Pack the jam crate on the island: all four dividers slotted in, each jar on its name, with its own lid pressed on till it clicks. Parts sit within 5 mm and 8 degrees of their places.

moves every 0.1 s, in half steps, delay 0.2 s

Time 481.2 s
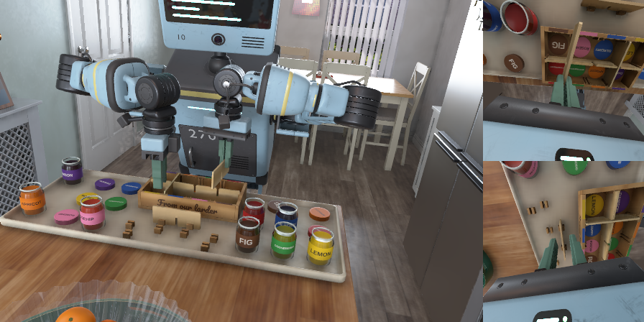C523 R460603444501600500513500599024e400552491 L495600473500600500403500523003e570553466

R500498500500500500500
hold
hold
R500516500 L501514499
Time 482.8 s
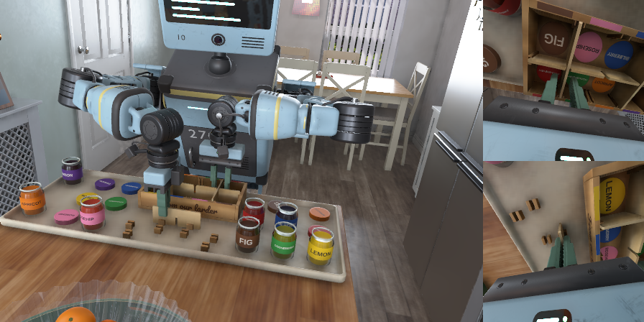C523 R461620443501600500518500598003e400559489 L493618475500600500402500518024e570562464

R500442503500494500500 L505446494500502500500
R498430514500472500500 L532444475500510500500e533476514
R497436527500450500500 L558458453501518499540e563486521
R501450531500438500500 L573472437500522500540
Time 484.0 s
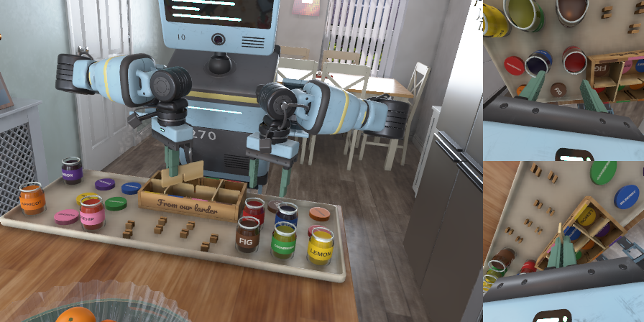C523 R465598456501600500427501568003e398551492 L526603445499600500416499554068e596562476

R536504526500440500500e521510489 L567494420499530499500
R530516520500450500500e517510491 L564498420499532499500
R522524512500466500500 L558504423499532499500
R513520507500482500500 L545512438499526499500
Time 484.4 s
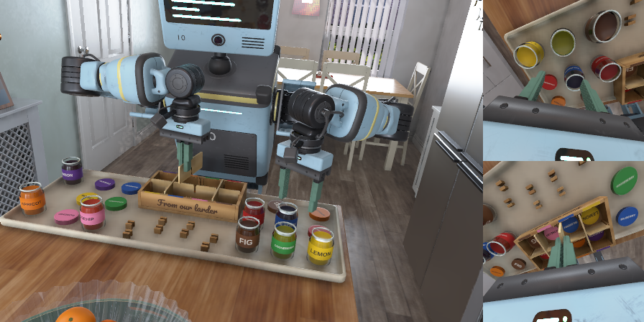C523 R473599462500600500404500528003e402553490 L541601428499600500430499571068e598564477

R504508501 L528518455499518499500
L513514477
hold
hold
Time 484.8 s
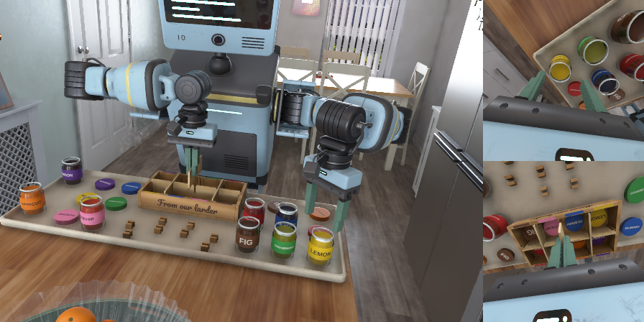C523 R475602463500600500401500517003e403554489 L550604416500600500443500582068e596565475

hold
R500514500 L499510499
R501530499500502500500 L499520499
R500536497 L500528500
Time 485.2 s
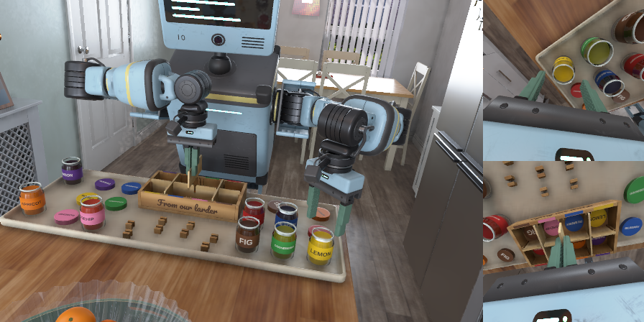C523 R475602463500600500401500517003e403555489 L550604416500600499443500582068e596565475

R500536500 L500530500
R500540500 L500528500
R500544500 L500522500
R500542500 L500518500e504498504
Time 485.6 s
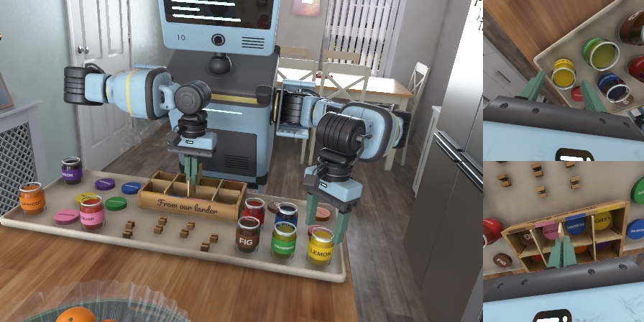C523 R475610462500600500402500518003e402559488 L550610416500600500443500582068e597568475

R500536500 L500514500e503498503
R500520500 L500506500
L501504501501502501500
L500498500
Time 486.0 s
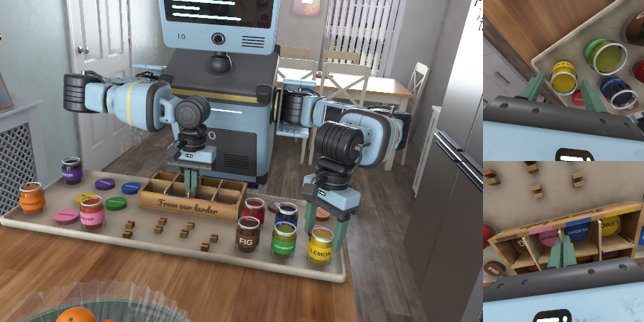C523 R475618462500600500402501518003e402563488 L550614416500600499443500582068e597569475

R499504501500500500521 L500500500500500500472
hold
hold
hold
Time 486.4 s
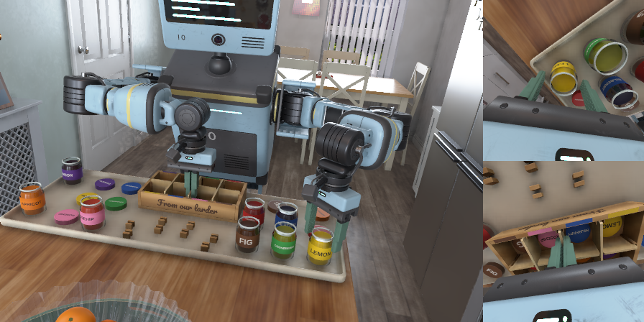C523 R475618462501600500402501518014e402563488 L550614416499600500443500582059e598569476

R500494500 L500496500
R499466501 L500470500
R489440503500498500500 L497438500
R454442514500494500500 L490412505
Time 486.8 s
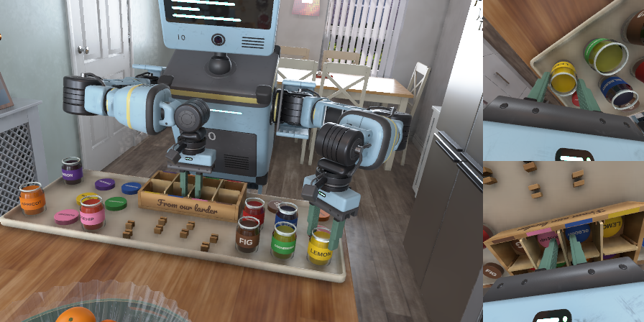C523 R475617463500600500402500518024e402562488 L550613416500600500443500582051e597568475

R417460527500490500540e422480537 L478404512
R396474532500486500540e407490547 L451418526
R392480533500486500539e406496554 L426438538e470464491
R392486533501486501500e409504560 L412462547
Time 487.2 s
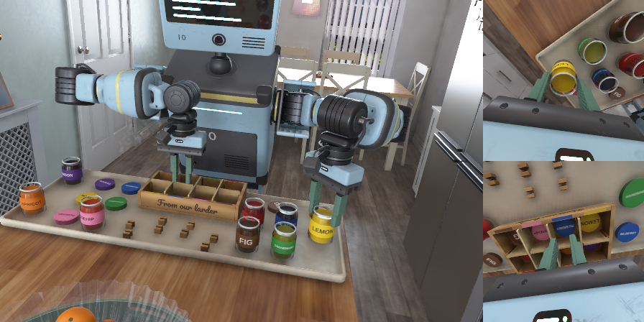C523 R463607466501600499401501513036e388557495 L547595417499600499443500582051e594560474

R394488532501486501500e413508567 L408474548e464470488
R392490533501486501500e416512572 L407486550e460466490
R392490533500486500500e422514578 L407488550e456470489
R392492533500486500500e428516583 L406494551e453482486
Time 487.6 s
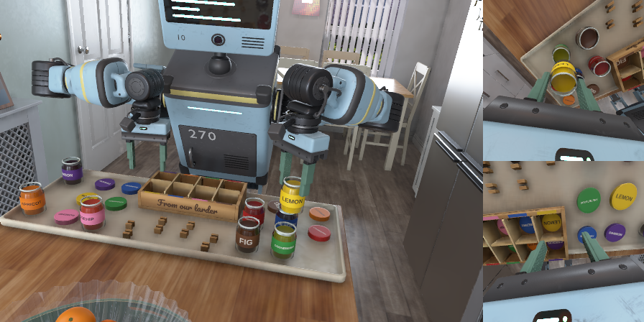C523 R440604473501600500400501502068e369559509 L528588427500600499443500582051e586554472

R395494533501486501500e436516586 L407496550e447488483
R395496533501486501500e442518588 L407496550e440484485
R392496533500486500500e449520592 L406498551e436484487
R392500533500486500500e456522593 L406498551e432488488
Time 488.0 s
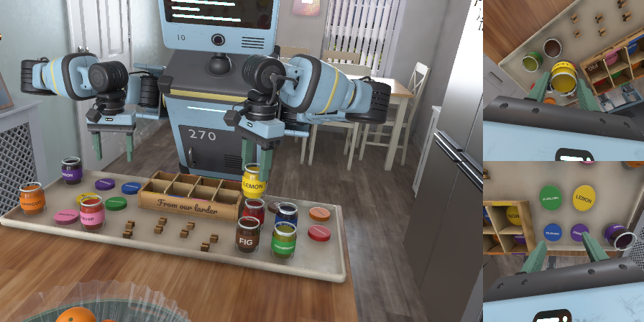C523 R417602480501600500400500491068e354562528 L508587438500600500443500582051e574550468

R396504532501486501500 L404498550e426486491
R419512525501488501500 L405498548e425486495
R441518516499492501500 L405498548e419486498
R469516510 L406502551e417492501
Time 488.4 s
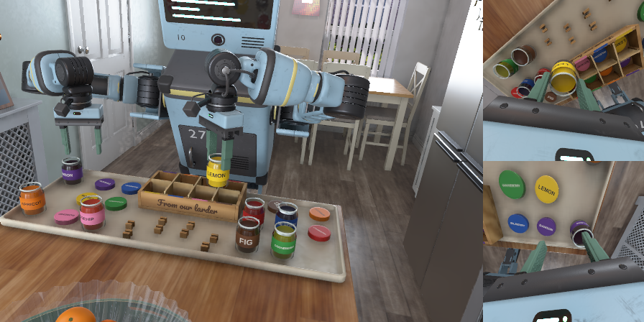C523 R394602487501600500402501481068e346567546 L487586448500600500443500582051e558547466

L406502551e415494506
R500500500 L407508550e415494511
L412510547e420494515
L428516539
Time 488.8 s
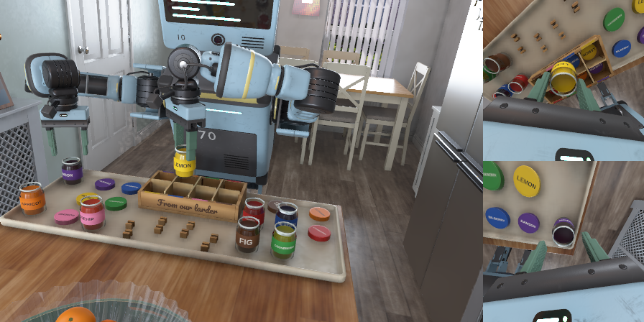C523 R388605489500600499402500478068e345568550 L467587459500600500443500582051e540545467

L450516527
L475512512
hold
hold
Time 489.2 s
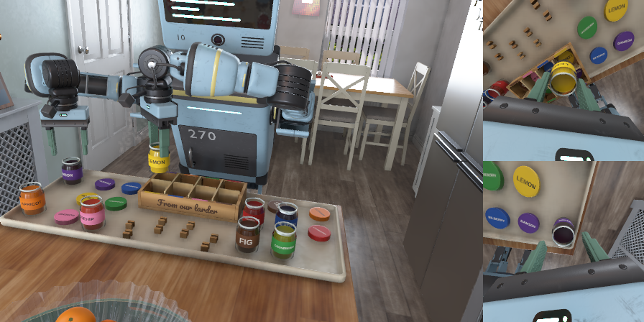C523 R388605489500600499402500479068e345568550 L453590467500600500443500582051e529546469

hold
R500510500 L500522500
R500520500 L500544500
R500528500 L501558501
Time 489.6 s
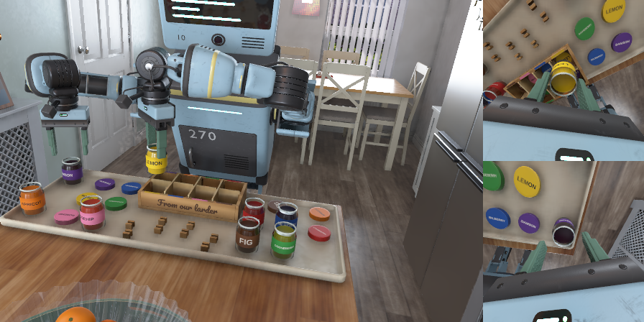C523 R389605488500600499402500479068e345569550 L453591466499600500443500582051e529547469

R500530500 L500560500e504526490
R501526501 L500558500e504520493
R501522501 L500550500e507522493
R500518500 L501540501e501524493
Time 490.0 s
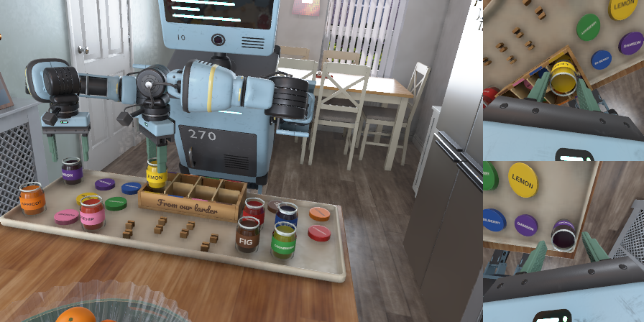C523 R388611488500600499402500479068e345570551 L452604466499600500443500582051e530553467

R500514500 L500528500e501516496
Le501506499
L499502501
hold
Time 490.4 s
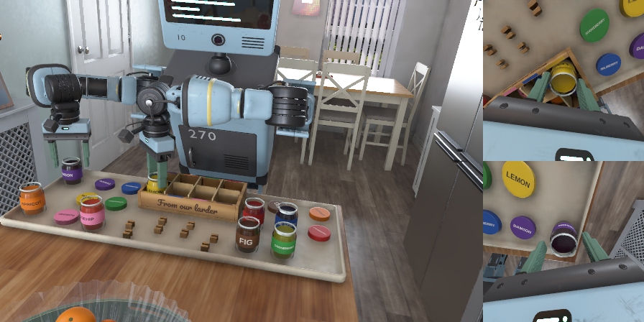C523 R389614489500600499402500479068e345571551 L453612466499600500443500582051e530556466

R500500500501500501472 L501502501500500500517
hold
hold
hold
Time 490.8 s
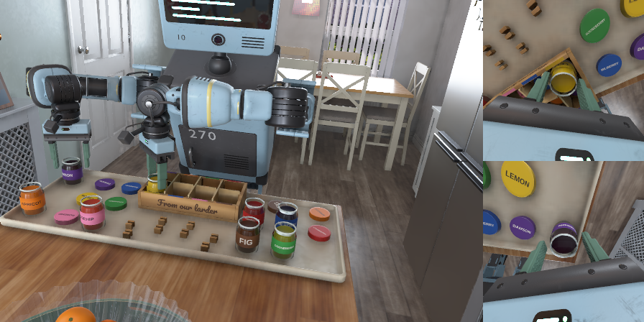C523 R389614489500600500402500479056e345571551 L453612467499600500443500582067e530556466

hold
hold
R504486498 L500484500
R510464498500498500500 L500454500
R532446497500494500500 L518442487
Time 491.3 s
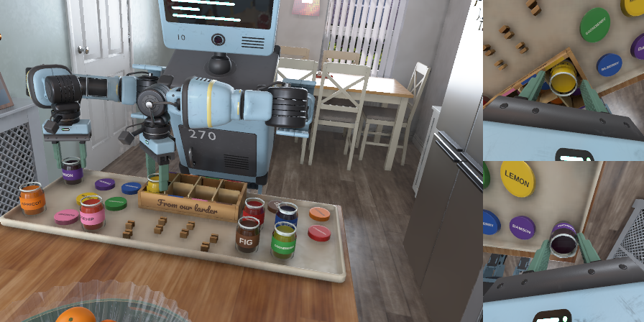C523 R389614489500600500402500479051e345571550 L453612467500600500443500582068e530556466

R562444495500490500500 L551454463e551476495
R583452490500486500500 L576470442e575486490
R593458488500484500500 L587482433e579498489
R594464490500484500500 L586492435e577508490
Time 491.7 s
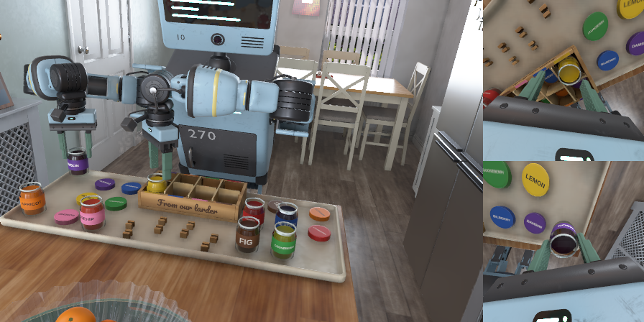C523 R398604488500600500404500473051e348566540 L459601462499600500443500582068e539551465

R593464491500484500500 L583494435e573506495
R593468491501484499500 L584498436e572506499
R593468488500484497500 L584500436e567506502
R594472490499484499500e559466432 L586502435
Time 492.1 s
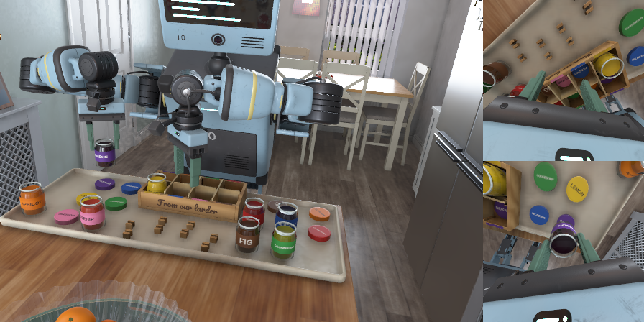C523 R418596486499600500408499462051e357559524 L478599447499600500443500582068e555553464

R594472490500484500500e566464433 L586500435
R597476490500484500500e571466435 L586504435
R594482490500484500500e570472442 L581510436
R582496492500486500500e566484450 L570516445
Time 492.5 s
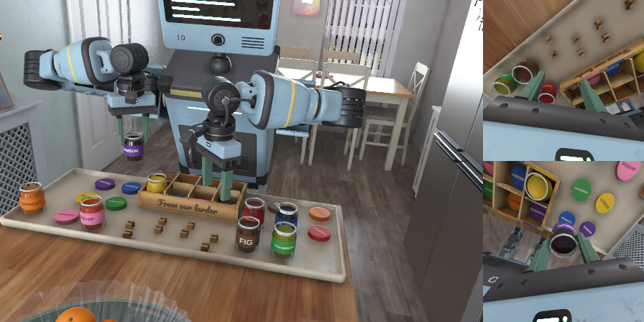C523 R439590484500600500413500451051e371552509 L497600434499600500443500582068e568555465

R561512494499490499500e547498464 L554522460
R534516496499494499500e523504481 L532520475
R511508500e510502493 L512510490
Re501500499
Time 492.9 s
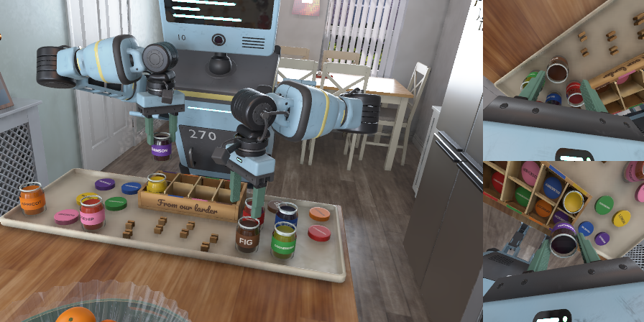C523 R455591482500600500418500443051e382550501 L511604423499600500443499582068e574558466

hold
hold
R500522500 L500512500
R497544500 L499520501
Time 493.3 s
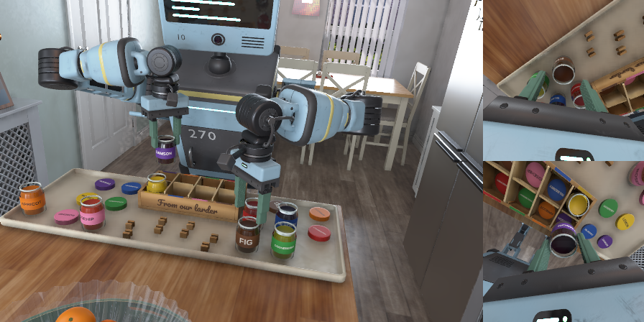C523 R455591482500600500418500443051e382550501 L511604423499600500443500582068e574558466

R497558500 L499528501
R499560501e497528494 L499528501
R501558501e496524496 L500526500
R501552501e496524496 L500522500
